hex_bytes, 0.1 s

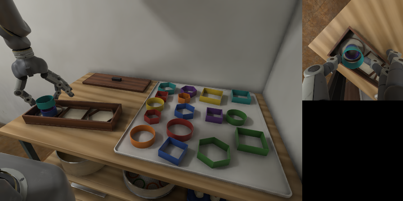R -455 362 607, 2 100 1, 87 -3 49, 64, tips 0 -45 176, 30 104 172, 0 43 178, -30 103 172. Base. Camera 458, -1 53 85, 100 2 0

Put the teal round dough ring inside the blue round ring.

80780380F800800800AD3800800800800800800800800800800800800800800800
